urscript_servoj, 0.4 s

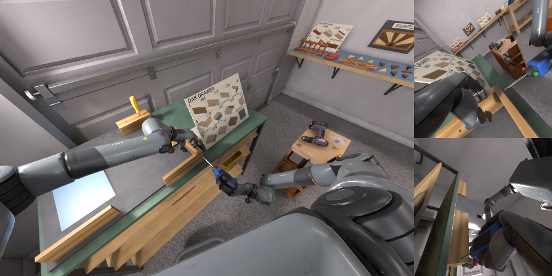R joints 20 65 -84 83 -141 -83 122, 366 -184 36, 90 43 8, -41 76 50, 36, tips 7 20 122, 25 68 124, 6 75 125, -14 65 121. L joints 67 40 -82 100 69 -34 9, 539 -84 99, 2 -9 -100, -35 93 -9, 29, tips 17 -24 123, 25 -68 124, 6 -71 124, -15 -70 121. Torso joints 723. Base. Camera 115 -27 636, 63 -22 -75, -33 -94 0
servoj([0.3529, 1.1413, -1.4590, 1.4410, -2.4543, -1.4479, 2.1378]) # right
rq_move(161) # right
set_thumb([0.007, 0.020, 0.122]) # right
set_index([0.025, 0.068, 0.124]) # right
set_middle([0.006, 0.075, 0.125]) # right
set_ring([-0.014, 0.065, 0.121]) # right
servoj([1.1760, 0.7016, -1.4304, 1.7479, 1.2009, -0.5915, 0.1560]) # left
rq_move(177) # left
set_thumb([0.017, -0.024, 0.123]) # left
set_index([0.025, -0.068, 0.124]) # left
set_middle([0.006, -0.071, 0.124]) # left
set_ring([-0.015, -0.070, 0.121]) # left
set_torso([0.723])
set_base([0.000, 0.000, 0.0000])

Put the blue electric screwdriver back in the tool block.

servoj([0.3661, 1.1331, -1.4519, 1.4315, -2.4369, -1.4396, 2.1682]) # right
rq_move(201) # right
set_thumb([0.020, 0.064, 0.104]) # right
set_index([0.024, 0.043, 0.115]) # right
set_middle([0.006, 0.059, 0.120]) # right
set_ring([-0.014, 0.061, 0.120]) # right
servoj([1.1732, 0.6630, -1.4594, 1.6910, 1.2725, -0.6115, 0.1057]) # left
rq_move(166) # left
set_index([0.025, -0.071, 0.124]) # left
set_middle([0.006, -0.077, 0.130]) # left
set_torso([0.722])
set_base([0.000, 0.000, 0.0003])
